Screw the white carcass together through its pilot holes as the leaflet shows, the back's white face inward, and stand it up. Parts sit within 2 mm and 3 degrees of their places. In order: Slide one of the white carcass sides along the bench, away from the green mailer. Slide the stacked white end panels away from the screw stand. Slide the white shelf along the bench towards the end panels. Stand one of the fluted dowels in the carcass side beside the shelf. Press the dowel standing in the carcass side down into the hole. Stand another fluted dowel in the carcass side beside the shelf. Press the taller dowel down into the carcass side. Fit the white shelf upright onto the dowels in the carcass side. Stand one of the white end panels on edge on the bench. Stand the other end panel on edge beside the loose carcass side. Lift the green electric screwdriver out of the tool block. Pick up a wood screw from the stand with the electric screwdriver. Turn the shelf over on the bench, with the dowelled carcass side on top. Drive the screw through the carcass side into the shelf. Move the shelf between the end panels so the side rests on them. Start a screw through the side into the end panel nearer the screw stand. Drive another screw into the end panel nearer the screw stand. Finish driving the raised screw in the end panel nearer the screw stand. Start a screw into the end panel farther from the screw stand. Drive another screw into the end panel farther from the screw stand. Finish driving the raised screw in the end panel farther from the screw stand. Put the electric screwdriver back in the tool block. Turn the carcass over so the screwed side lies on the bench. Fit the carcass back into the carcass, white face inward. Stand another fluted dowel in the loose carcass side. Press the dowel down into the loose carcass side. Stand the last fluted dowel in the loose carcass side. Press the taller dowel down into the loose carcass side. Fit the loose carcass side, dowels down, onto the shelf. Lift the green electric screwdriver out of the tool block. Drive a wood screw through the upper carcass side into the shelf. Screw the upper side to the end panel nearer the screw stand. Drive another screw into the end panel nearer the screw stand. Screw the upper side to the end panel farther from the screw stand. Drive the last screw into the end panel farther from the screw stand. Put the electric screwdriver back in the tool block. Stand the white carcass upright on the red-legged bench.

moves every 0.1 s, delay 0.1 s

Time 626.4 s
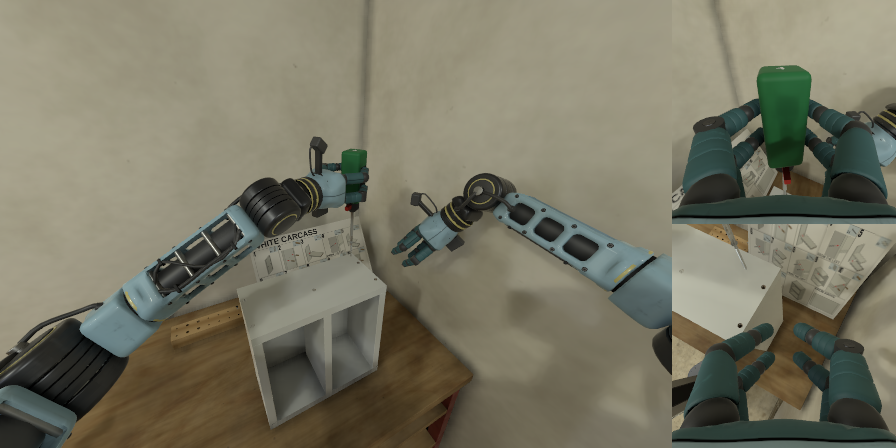C527 R543582379449579534555500583020t518482631i519518631m481518631r481481631e600554290 L511538383560503580580503440034t519524629i519473631m481474631r481525631e423571297 E499527

Li499557453m499556452r499445454
Li499557453m499556452r499445454
Li499557453m499556452r499445454
L500500499i499557453m499556452r499445454
L503501500i499557453m499556452r499445454
L506503502500499499500i499557453m499556452r499445454
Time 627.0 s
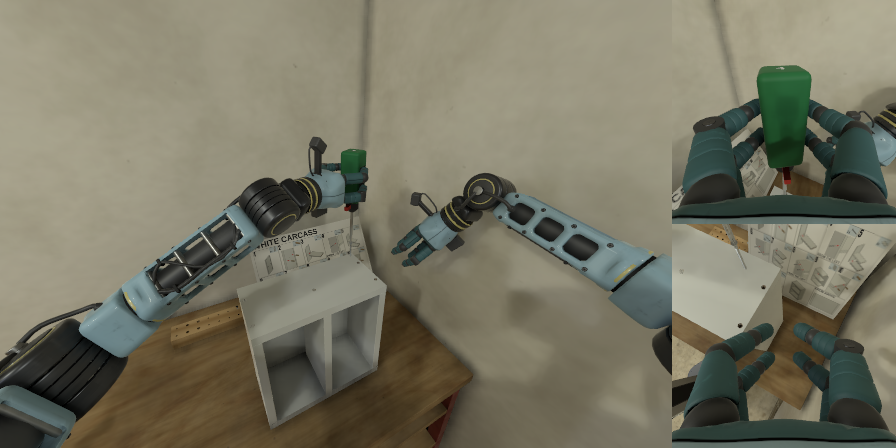C527 R543582379449579534555500583020t518482631i519518631m481518631r481481631e600554290 L511538383560503580580503440034t519524629i519473631m481474631r481525631e423571297 E499527

L509505503i499557453m499556452r499445454
L510506504i499557453m499556452r499445454
L511506504i499557453m499556452r499445454
L509507503i499557453m499556452r499445454
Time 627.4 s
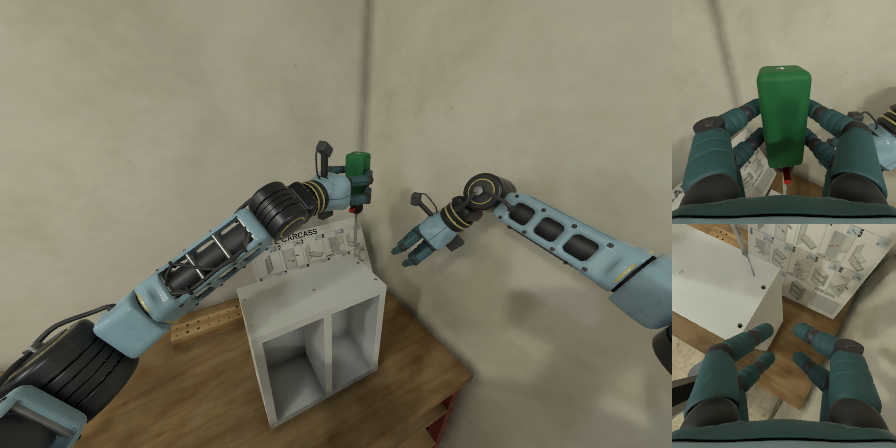C527 R543582379449579534555500583020t518482631i519518631m481518631r481481631e600554290 L514540384559503580580502440034t519524629i519473631m481474631r481525631e426572298 E499527

L506508501i499557453m499556452r499445454
L502509499i499557453m499556452r499445454
L499510498i499557453m499556452r499445454
L499511498i499557453m499556452r499445454
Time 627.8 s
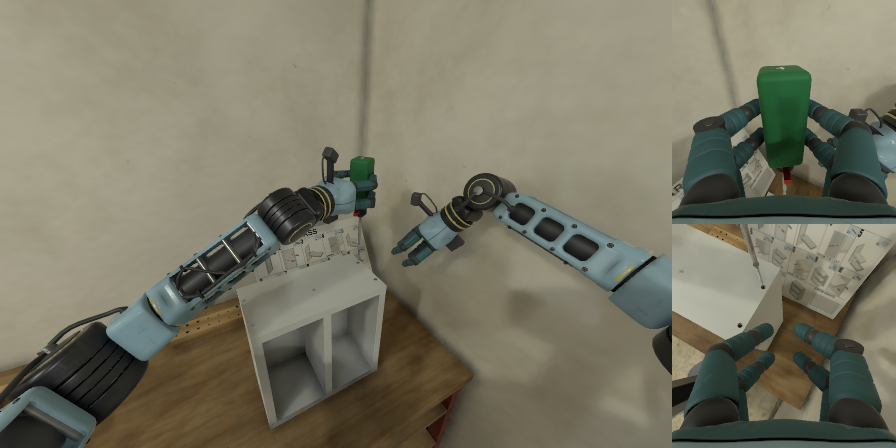C527 R543582379449579534555500583020t518482631i519518631m481518631r481481631e600554290 L516543385559503580580502441034t519524629i519473631m481474631r481525631e428573298 E499527

L499512498i499557453m499556452r499445454
L499511498i499557453m499556452r499445454
Li499557453m499556452r499445454
Li499557453m499556452r499445454
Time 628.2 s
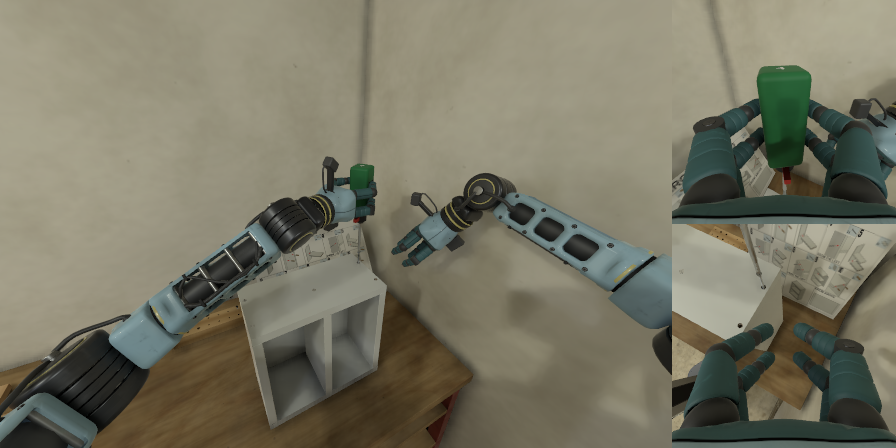C527 R544582379449579534555500583020t518482631i519518631m481518631r481481631e600554290 L516547385559503580580502441034t519524629i519473631m481474631r481525631e428576298 E499527

Li499557453m499556452r499445454
Li499557453m499556452r498445454
Li499557453m499556452r498445454
Li499557453m499556452r498445454
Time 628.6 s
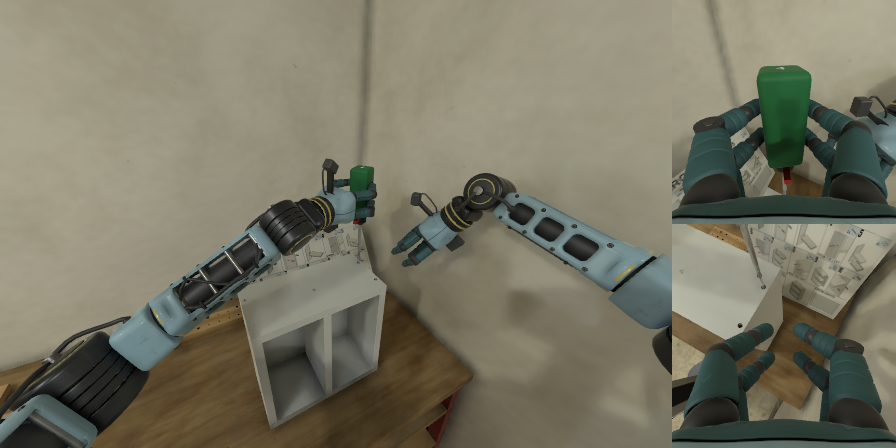C527 R543582379449579534555500583020t518482631i519518631m481518631r481481631e600554290 L516548385559503580580502440034t519524629i519473631m481474631r481525631e428577297 E499527

L499500498i499557453m499556452r498445454
L499504498i498557453m499556452r498445454e500501500
L499508499i498557453m499556452r498445454e499503499
L499509500i498557453m499556452r498445454e500502500
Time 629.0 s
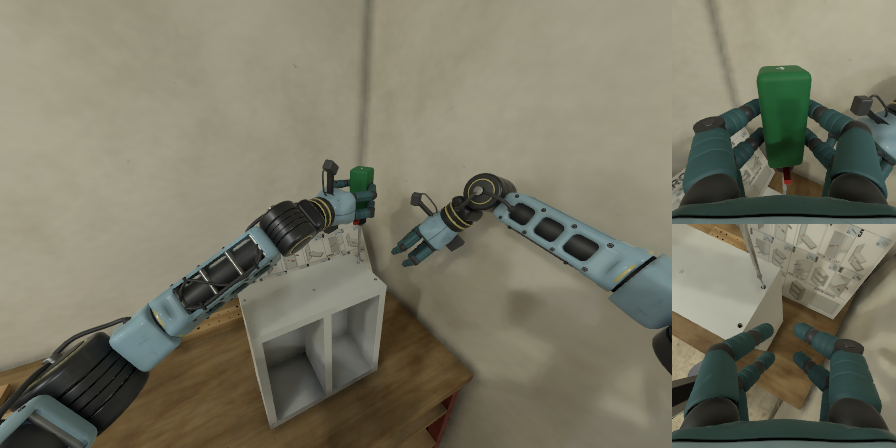C527 R543582379449579534555500583020t518482631i519518631m481518631r481481631e600554290 L516548385559503580580502440034t519524629i519473631m481474631r481525631e428577297 E499527

L499508501i498557453m499556452r498445454
L499507501i498557453m498556452r498445454
L499508501i498557453m498556452r498445454
Li498557453m498556452r498445454
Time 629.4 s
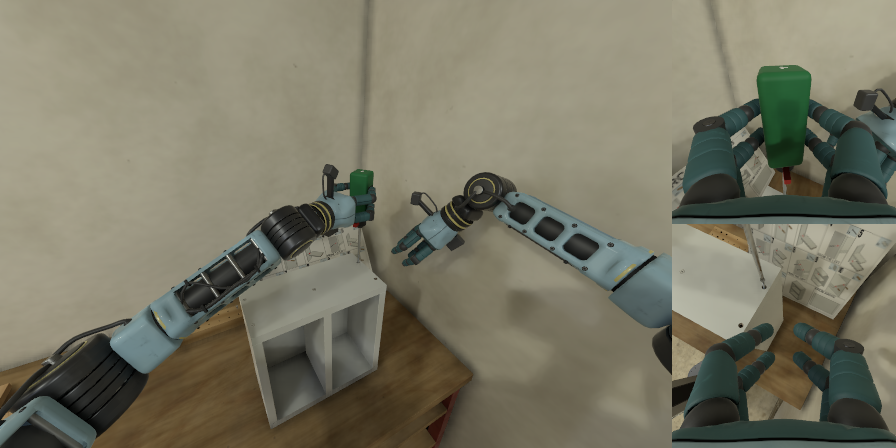C527 R543582379449579534555500583020t518482631i519518631m481518631r481481631e600554290 L516550386560502580580502440034t519524629i519473631m481474631r481525631e428577298 E499527

L499509502i498557453m498556452r498445454
Li498557453m498556452r498445454
Li498557453m498556452r498445454
L500509502i498557452m498556452r498445454
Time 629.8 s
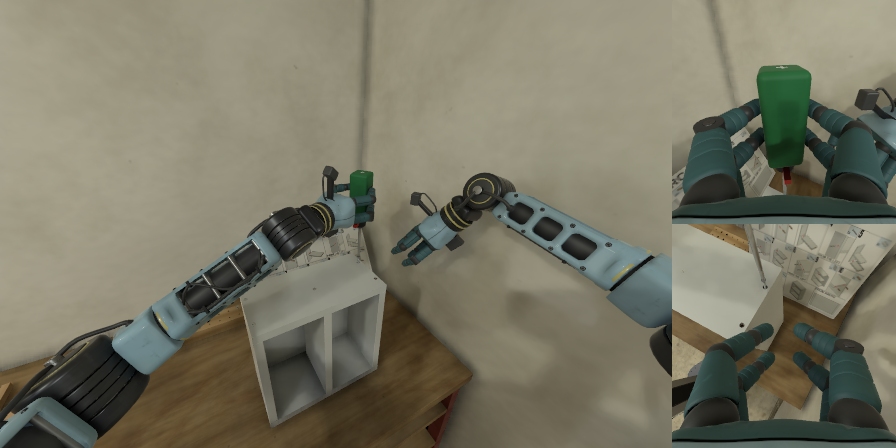C527 R544582379449579534555500583020t518482631i519518631m481518631r481481631e599554291 L516550387560502580580503440034t519524629i519473631m481474631r481525631e428578298 E499527

L500509502i498557452m498556452r498445454
L500510502i498557452m498556452r498445454
Li498557453m498556452r498445454
hold
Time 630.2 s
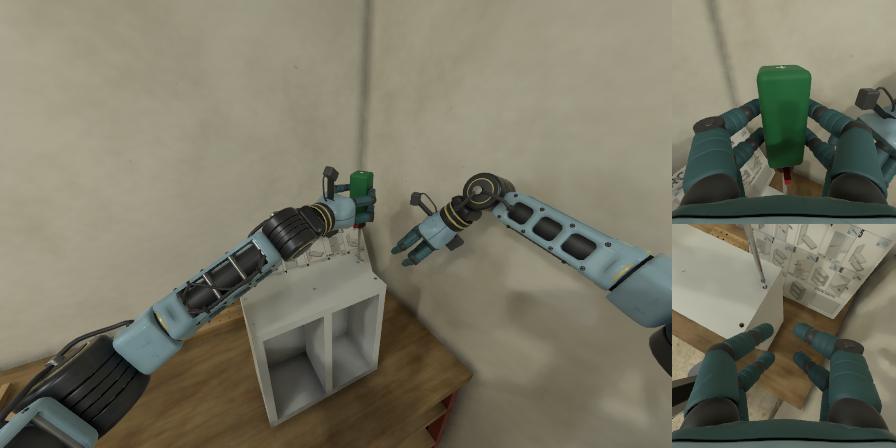C527 R544582380449579534555500583020t518482631i519518631m481518631r481481631e599554291 L516550387559502580580503441034t519524629i519473631m481474631r481525631e428578299 E499527

hold
hold
hold
hold
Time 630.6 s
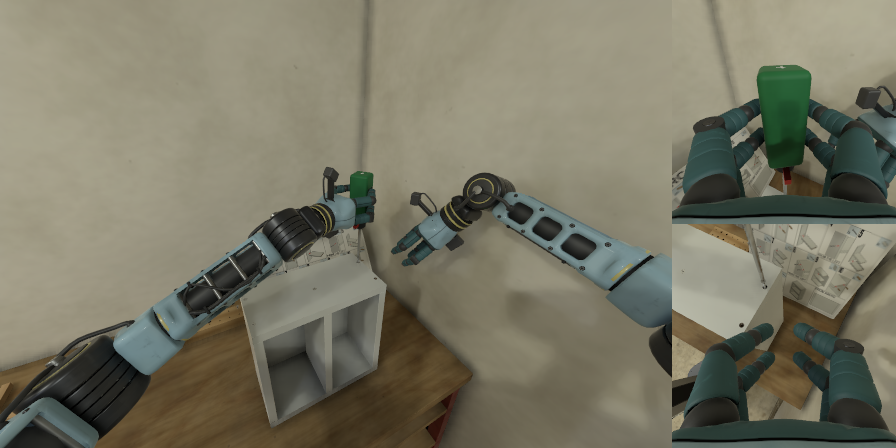C527 R544582380449579534555500583020t518482631i519518631m481518631r481481631e599554291 L516551387559502581580502441034t519524629i519473631m481474631r481525631e428578298 E499527

hold
L500508501
L500509501
L499510501
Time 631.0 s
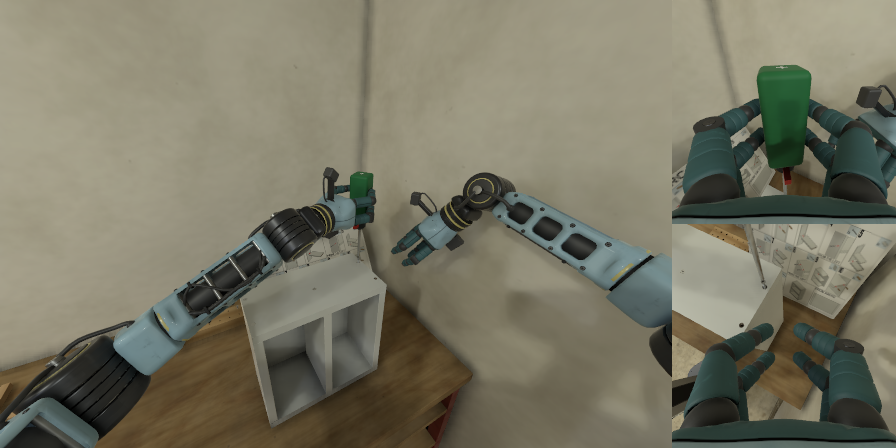C527 R543582379449579534555500583020t518482631i519518631m481518631r481481631e599554291 L516551387559502581581502441034t519524629i519473631m481474631r481525631e428578298 E499527

L499510502
L499510502
L500510502
L500511502
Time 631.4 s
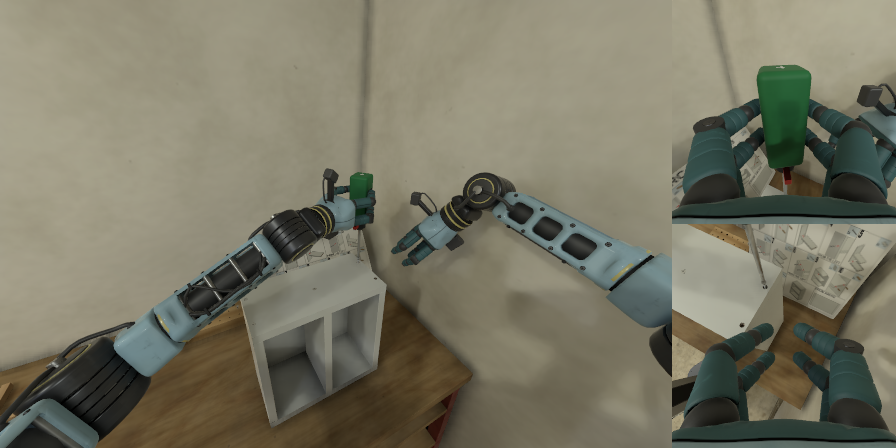C527 R544582380449579534555500583020t518482631i519518631m481518631r481481631e599554291 L516551387559502581581502441034t519524629i519473631m481474631r481525631e428579298 E499527

hold
L500511502
hold
L500511502
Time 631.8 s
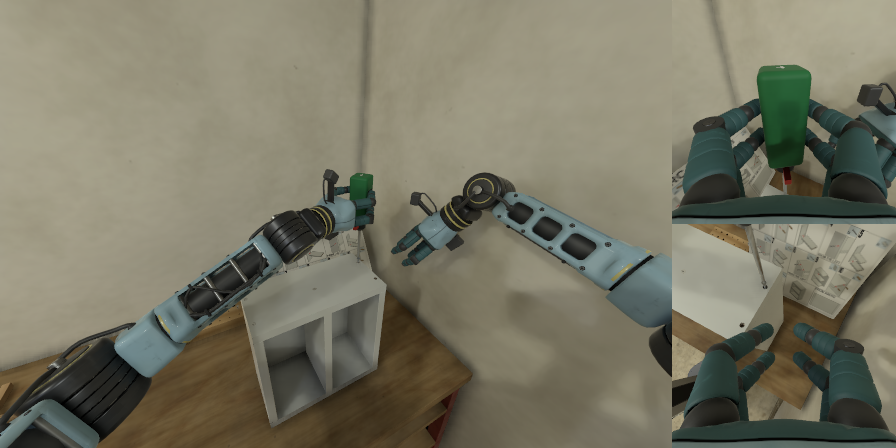C527 R544582380449579534555500583020t518482631i519518631m481518631r481481631e599554292 L516552387559502581581503441034t519524629i519473631m481474631r481525631e428579298 E499527

L500511502
L500511502
L500512502
hold
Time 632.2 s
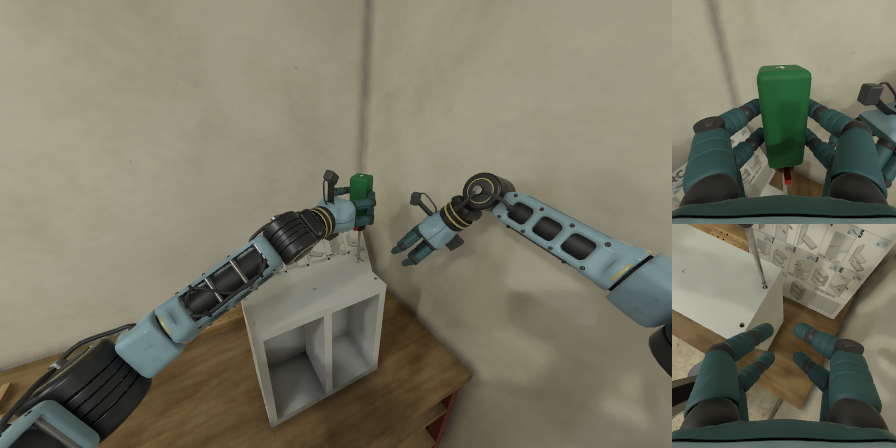C527 R544582380449579534555500583020t518482631i519518631m481518631r481481631e599554292 L516552387559502581581503441035t519524629i519473631m481474631r481525631e429579298 E499527

hold
L500512503
hold
L500512503
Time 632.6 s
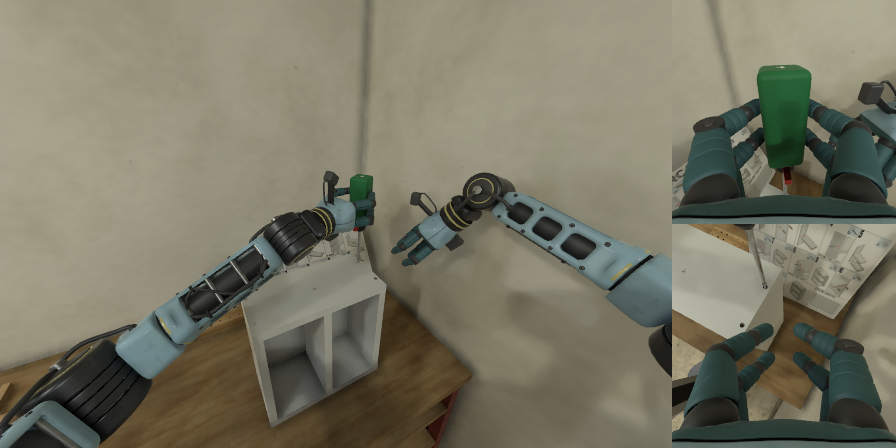C527 R544582380449579534555500583020t518482631i519518631m481518631r481481631e599554292 L516552387559502581581503441035t519524629i519473631m481474631r481525631e429580298 E499527

hold
L500512502
L500512502
L500512502
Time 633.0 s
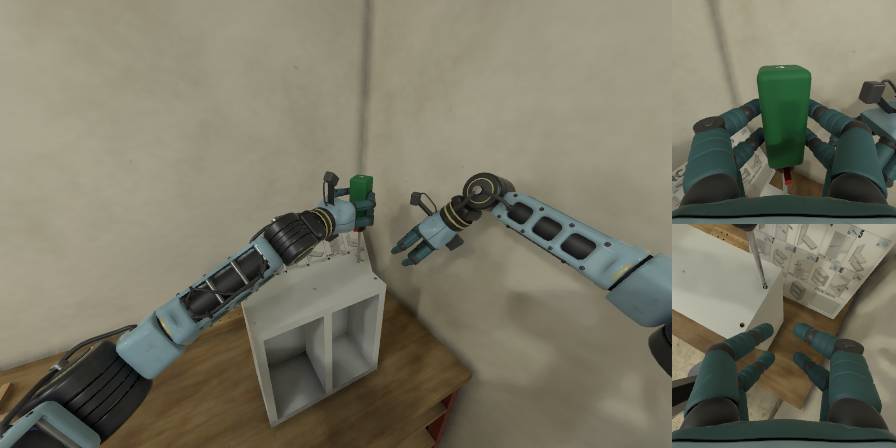C526 R544582380449579534555500583020t518482631i519518631m481518631r481481631e599554292 L516553388559502581581502441035t519524629i519473631m481474631r481525631e429580299 E499527

L500513503
hold
L500513503
hold
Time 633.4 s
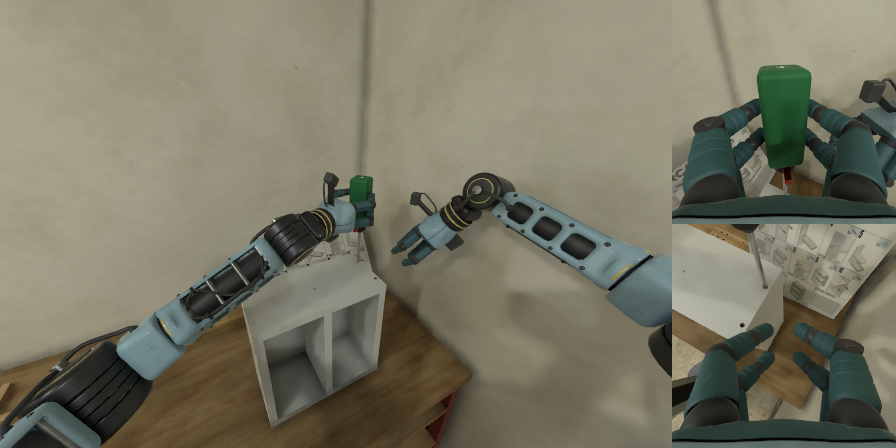C526 R544582380449579534555500583020t518482631i519518631m481518631r481481631e599554292 L516553388559502581581502441035t519524629i519473631m481474631r481525631e429580299 E499527

L500513503
hold
L500513502
L500513502
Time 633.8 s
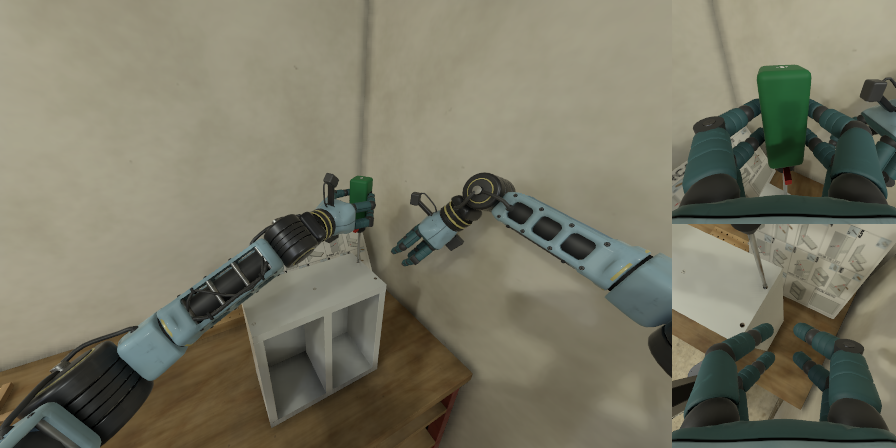C526 R544582380449579534555500583020t518482631i519518631m481518631r481481631e599554292 L516553388559502581581502441035t519524630i519473631m481474631r481525631e429580298 E499527

L500514502
hold
L500514503
hold
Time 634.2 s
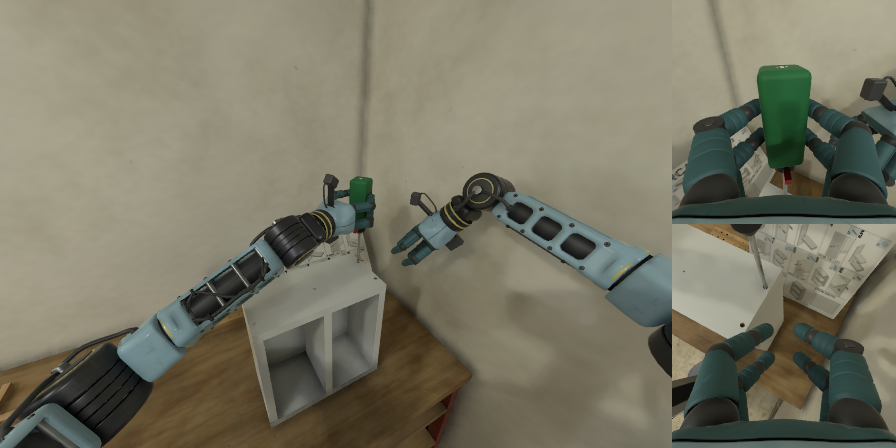C526 R544582380449579534555500583020t518482631i519518631m481518631r481481631e599554292 L516554388559501581581502441035t519524630i519473631m481474631r481525631e429581298 E499527

L500514503
L501514503
hold
L501515503
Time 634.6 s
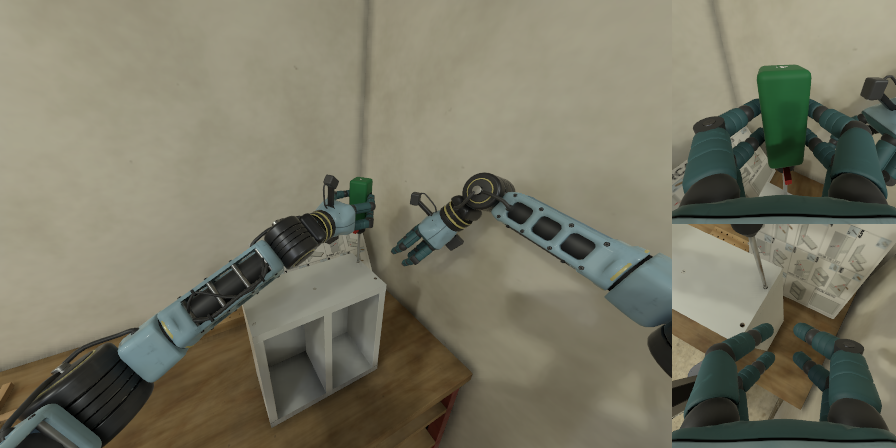C526 R544582380449579534555500583020t518482631i519518631m481518631r481481631e599554292 L516554388559501581581502441035t519524630i519473631m481474631r481525631e429581298 E499527

hold
L500515503
hold
L500515503
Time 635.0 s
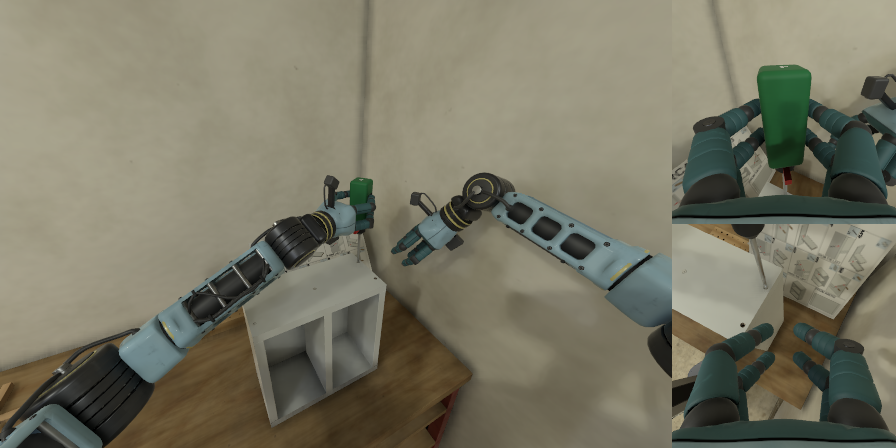C526 R544582380449579534555500583020t518482631i519518631m481518631r481481631e599554292 L516554388559501581581503441035t519524630i519473631m481474631r481525631e429581299 E499527

L500515503
L500515503
L500516503
hold
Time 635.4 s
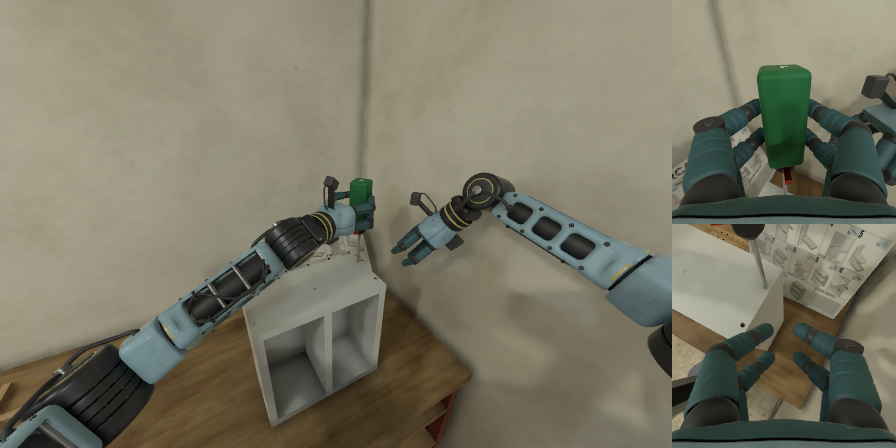C526 R544582380449579534555500583020t518482631i519518631m481518631r481481631e599554292 L516555388558501581581502442035t519524630i519473631m481474631r481525631e429581298 E499527

hold
L501515504498501501500
hold
hold
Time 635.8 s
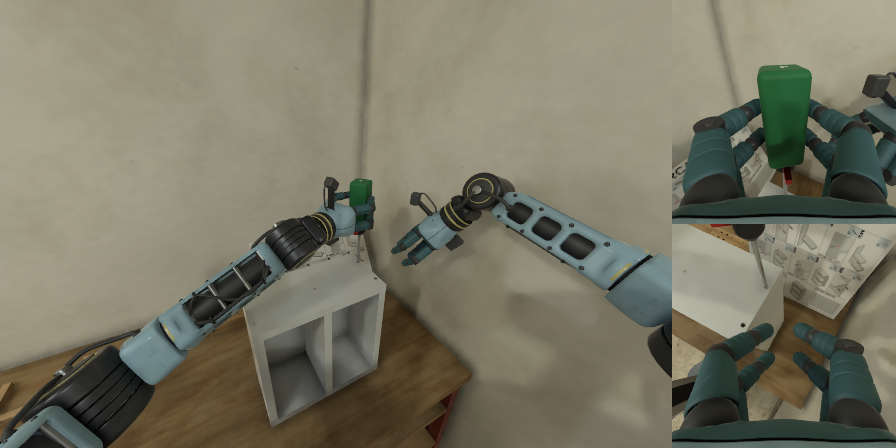C526 R544582380449579534555500583020t518482631i519518631m481518631r481481631e599554292 L516555388558501581581502442035t519524630i519473631m481474631r481525631e429582298 E499527

hold
L500514503
hold
L500514502
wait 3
L500509501
L499504500
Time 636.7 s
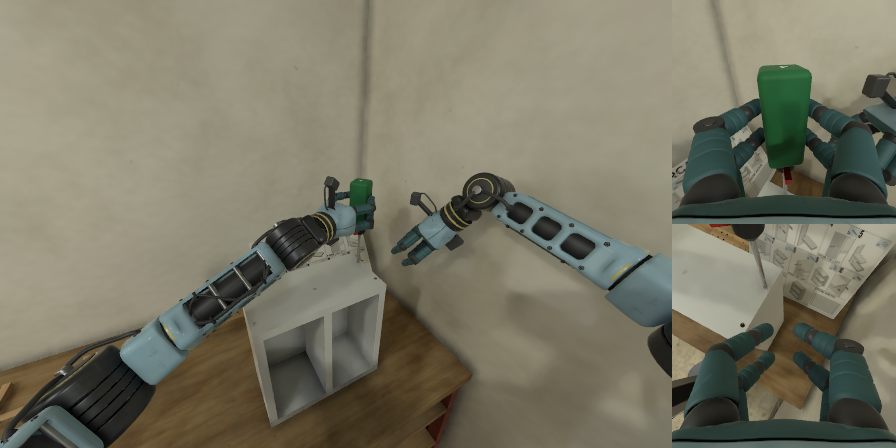C526 R544582380449579534555500583020t518482631i519518631m481518631r481481631e599554292 L516555388558502582582502442035t519524630i519473631m481474631r481525631e430582298 E499527

L498496498e492492500
L496488496e490488501
L492480492e487485501
L488473488e486486500
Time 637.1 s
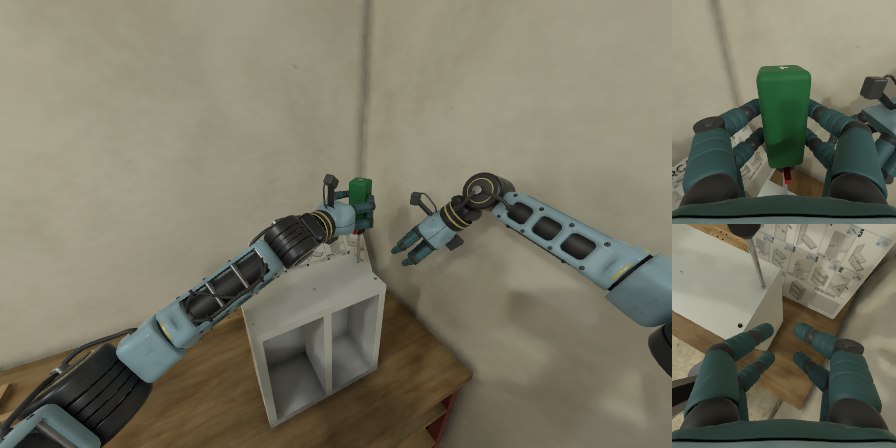C527 R543582379449579534555500583020t518482631i519518631m481518631r481481631e599554290 L516554387558503581581502442034t519524629i519473631m481474631r481525631e428580297 E499527

L486472486e486487499
L487475487e488488499
L489481492e491491499
L492487495e494492500
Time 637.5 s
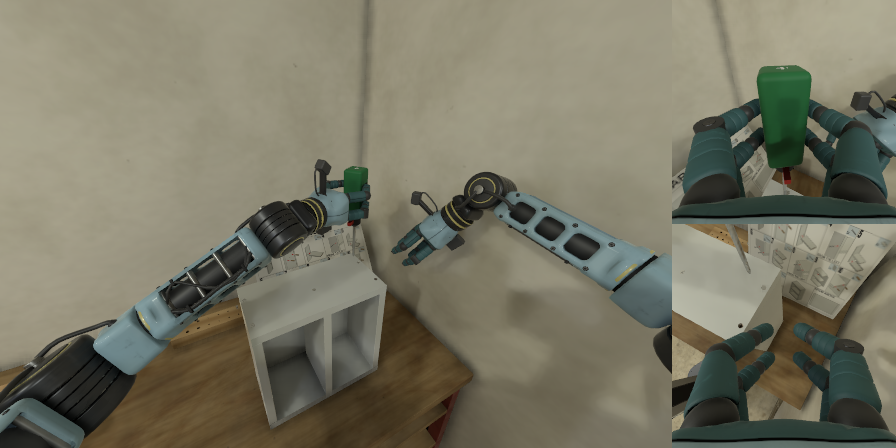C527 R544582379449579534555500583020t518482631i519518631m481518631r481481631e600554290 L512547383559503581581502441034t519524629i519473631m481474631r481525631e424576297 E499527

Le496494500
L497495497
hold
hold
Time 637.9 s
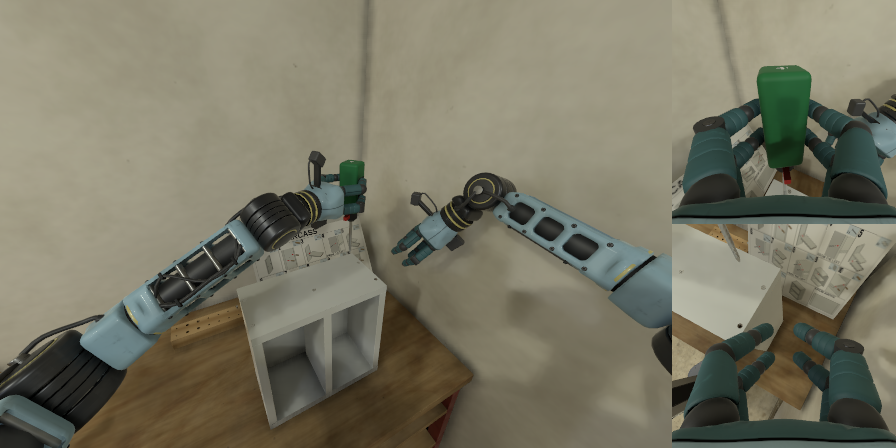C527 R543582379449579534555500583020t518482631i519518631m481518631r481481631e600554289 L511544382559503581581502441034t519524629i519473631m481474631r481525631e422574296 E499527

hold
hold
L499500499
hold
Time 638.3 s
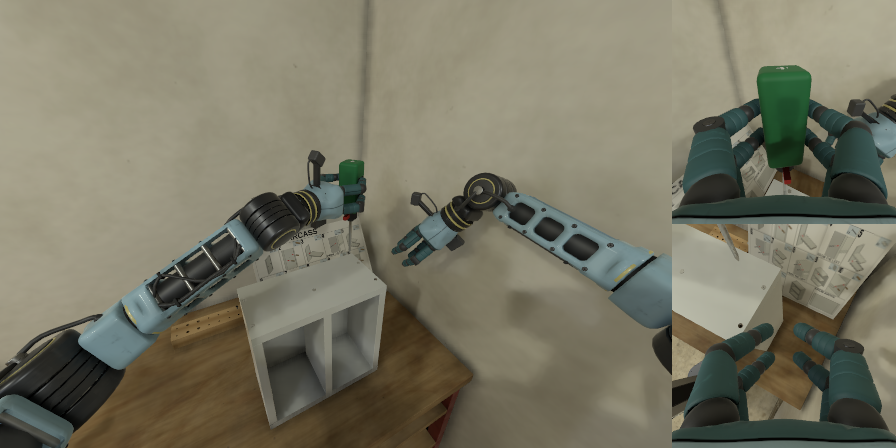C527 R543582379449579534555500583020t518482631i519518631m481518631r481481631e600554290 L510544382559503581581502441034t519524629i519473631m481474631r481525631e422574296 E499527

hold
L500500498
hold
hold
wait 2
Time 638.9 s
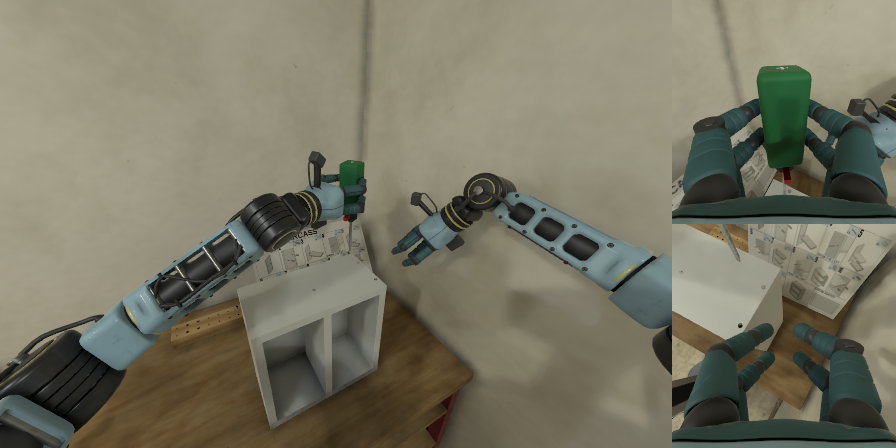C527 R544582379449579534555500583020t518482631i519518631m481518631r481481631e600554290 L511544382559503581581502441034t519524629i519473631m481474631r481525631e422574296 E499527

L490500501
L481501504
L466504508
L455507511501501500500
L443511514
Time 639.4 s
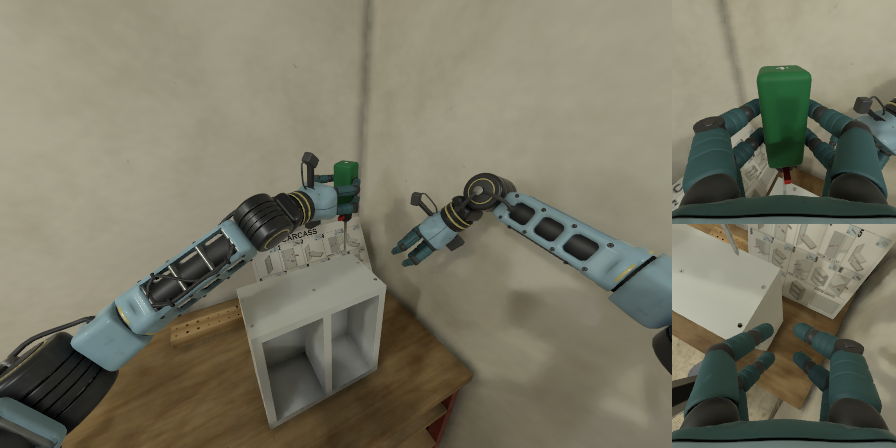C527 R543582379449579534555500583020t518482631i519518631m481518631r481481631e600554290 L506545384559503581580502441034t519524629i519473631m481474631r481525631e419574295 E499527

L434515517500500500500e461492481
L428519518500498500500e460488479
L425523517500497500500e462487478
L425527516500496500500
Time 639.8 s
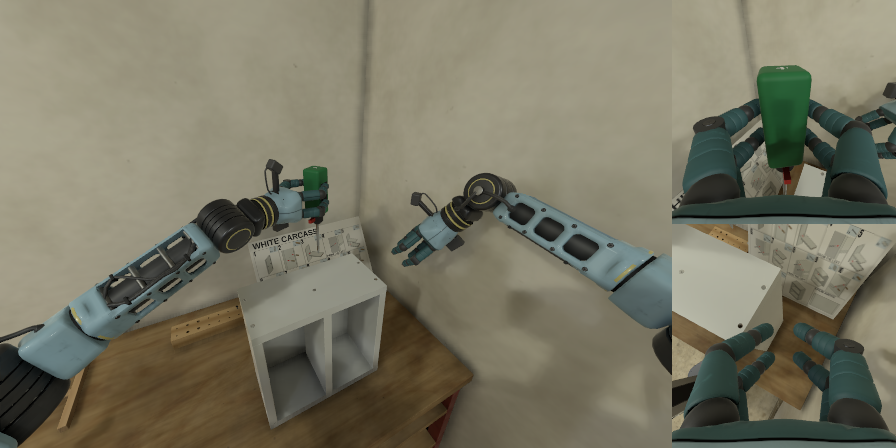C527 R544582379449579534555500583020t518482631i519518631m481518631r481481631e600554290 L488549389560503580580502440034t519524629i519473631m481474631r481525631e407573290 E499527

L426530516500495500500
L428534516500493500500
L429537515500491500500
L432541515500489500500
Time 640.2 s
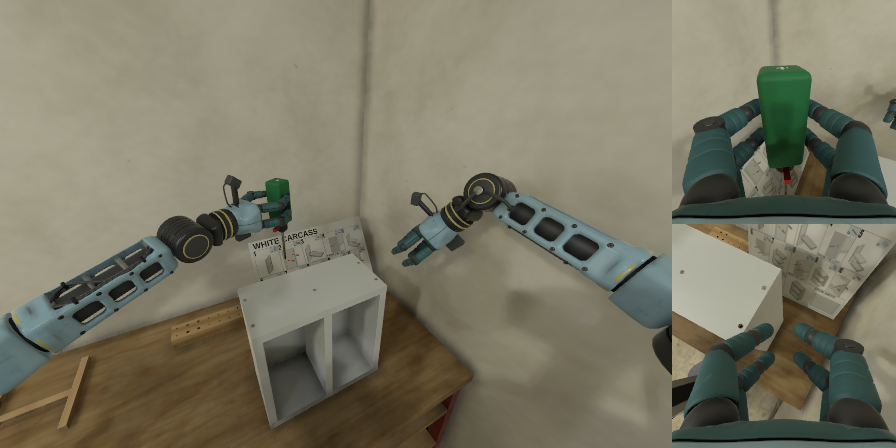C527 R544582379449579534555500583020t518482631i519518631m481518631r481481631e600554290 L465558395556503583583503444034t519524629i519473631m481474631r481525631e397570283 E499527

L434544515500488500500
L438548516500487500500
L441551516500485500500
L446555517500483500500
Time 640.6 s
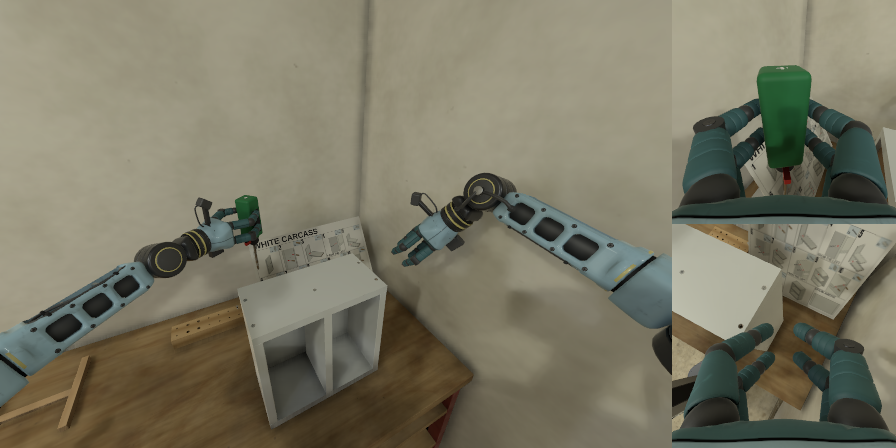C527 R544582379449579534555500583020t518482631i519518631m481518631r481481631e600554290 L444572400546503589589502454034t519524629i519473631m481474631r481525631e395576278 E499527

L451557518500481500500
L458558518500480500500
L465556518500480501500e528529512
L474551516500482501500e534530512
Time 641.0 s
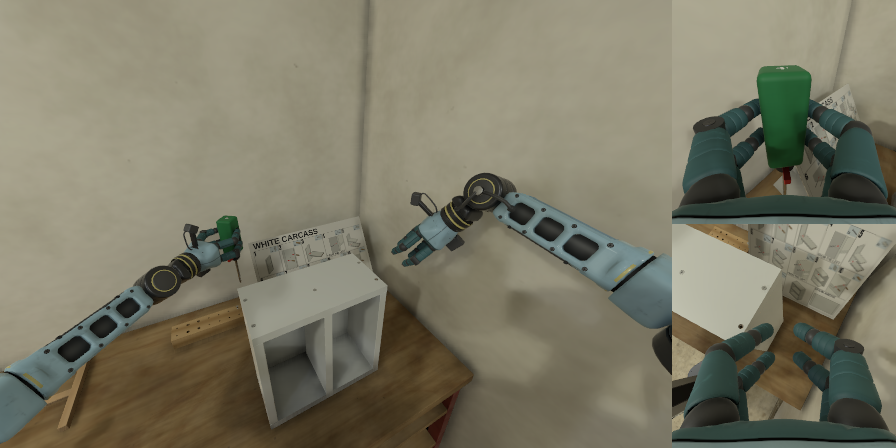C527 R544582379449579534555500583020t518482631i519518631m481518631r481481631e600554290 L427589407529503596596502471034t519524629i519473631m481474631r481525631e398585278 E499527

L482547513500485500500e535526513
L490538509500489500500e527514512
L496528505
L500517501500497500500
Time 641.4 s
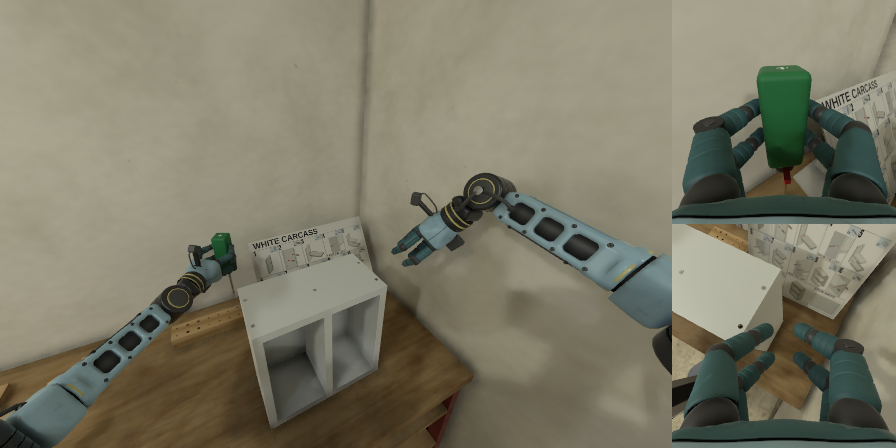C527 R544582379449579534555500583020t518482631i519518631m481518631r481481631e600554289 L419605412512503599599502488034t519524629i519473631m481474631r481525631e407593280 E499527

L501509499
L501504498
hold
hold
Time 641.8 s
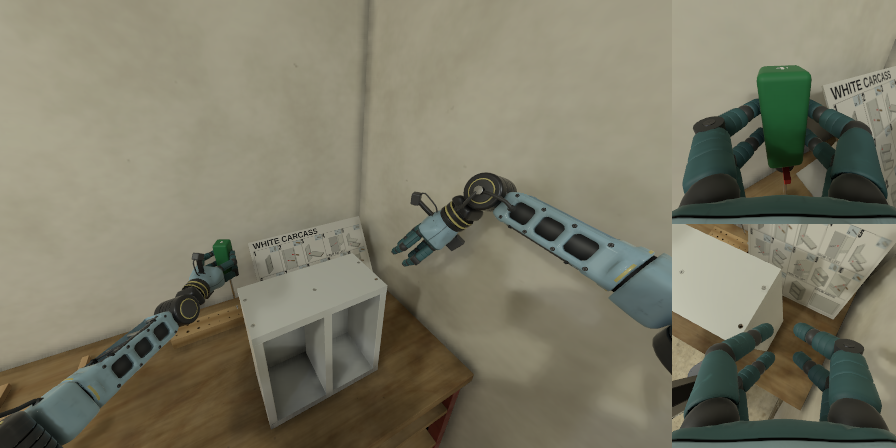C527 R544582379449579534555500583020t518482631i519518631m481518631r481481631e600554289 L418610413509503600600502491034t519524629i519473631m481474631r481525631e409592282 E499527

L502498497
hold
hold
L502502496
L503507496
